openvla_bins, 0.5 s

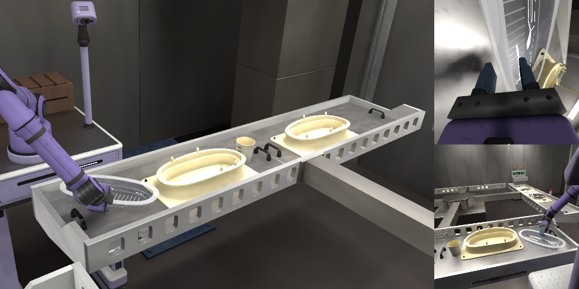R -402 204 1552, 5 30 95, 15 -94 29, 45. Camera 1850, 7 -89 -45

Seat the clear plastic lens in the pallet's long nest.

128 129 132 127 130 127 13
